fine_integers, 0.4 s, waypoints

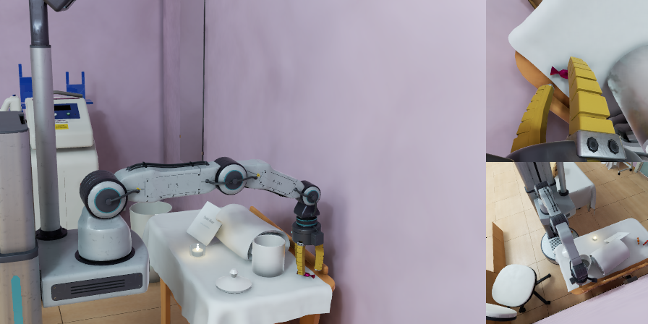R 669 18 792, 6 0 -100, -92 38 -6, 47. Camera -176 -1486 1584, 37 89 -26, 93 -38 3
66872,1798,79238,-17192,25683,-505,4657

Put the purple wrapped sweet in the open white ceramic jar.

66929,1864,77348,-17247,25767,-438,4551
